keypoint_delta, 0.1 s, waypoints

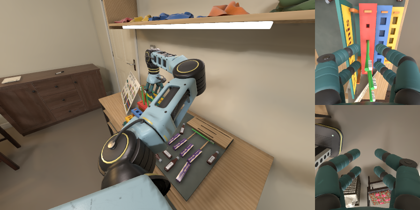R 472 330 -478, 2 100 -1, 58 -2 -81, 24, tips 19 -20 131, 19 20 131, -19 20 131, -19 -20 131. L -18 337 619, 1 100 1, -76 1 -65, 26, tips 19 21 131, 19 -21 131, -19 -21 131, -19 21 131. Base. Head 70 34. Camera 646, 0 56 83, 100 0 0

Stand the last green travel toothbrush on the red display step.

R501500500496500503501501496i500500500m500500500r500498500 L502489499500500504493501498t500500500i500500500m500500500r500500500 B500500499 E497500
